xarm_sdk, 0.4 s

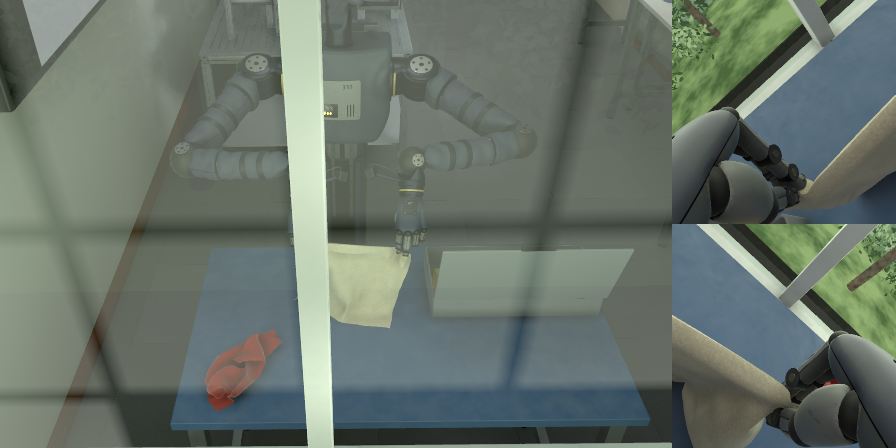R 522 -51 195, 0 0 -100, 99 15 0, 0, tips 15 41 125, 26 47 125, 6 48 126, -10 43 56, -22 42 51. L 508 175 202, 1 0 -100, -100 4 -1, 0, tips 12 -40 125, 24 -46 124, 6 -51 125, -10 -43 56, -22 -41 51. Base. Camera 1820 89 1272, -80 -5 -60, -5 100 -2
right.set_servo_cartesian([521.6, -50.6, 195.4, 179.9, 0.0, 98.9])
right.set_gripper_position(0)
right.move_thumb(15.5, 41.2, 125.0)
right.move_index(26.0, 46.7, 124.5)
right.move_middle(6.2, 47.6, 125.6)
right.move_ring(-9.9, 43.2, 55.7)
right.move_little(-21.8, 42.0, 51.0)
left.set_servo_cartesian([508.3, 174.8, 201.6, -179.5, 0.0, -92.4])
left.set_gripper_position(0)
left.move_thumb(12.5, -40.1, 124.8)
left.move_index(24.3, -45.9, 124.3)
left.move_middle(6.2, -51.1, 125.5)
left.move_ring(-10.0, -42.7, 55.7)
left.move_little(-21.6, -41.4, 50.7)
base.move(0.0, 0.0, 0.0)

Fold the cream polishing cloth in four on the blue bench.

right.set_servo_cartesian([439.2, -55.3, 131.9, 180.3, 0.1, 98.9])
right.set_gripper_position(2)
right.move_thumb(18.1, 71.8, 110.5)
right.move_index(19.3, 35.3, 119.4)
right.move_middle(3.7, 32.9, 117.3)
right.move_ring(-10.0, 43.5, 55.5)
right.move_little(-21.4, 41.9, 51.0)
left.set_servo_cartesian([425.8, 170.5, 137.7, -180.1, 0.0, -92.4])
left.move_thumb(18.8, -70.8, 110.3)
left.move_index(18.7, -34.3, 118.4)
left.move_middle(4.8, -36.8, 117.0)
left.move_ring(-10.0, -42.6, 55.8)
left.move_little(-20.9, -40.6, 51.5)
base.move(-0.1, 0.0, 0.0)
